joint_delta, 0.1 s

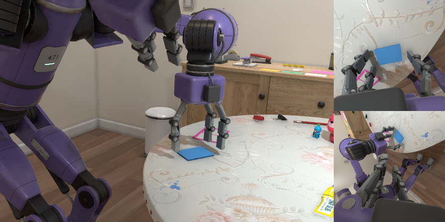R joints 118 90 -76 85 -29 87 -149, 585 -210 1004, -23 74 -63, -26 -67 -70, 18. L joints 112 50 -72 102 85 -89 45, 575 -6 781, 0 0 -100, -53 -85 0, 96. Torso joints 276. Camera 876 -670 1061, -48 83 -27, 86 51 3

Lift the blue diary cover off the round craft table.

R499500500500500499499500 L496500485498494516501500
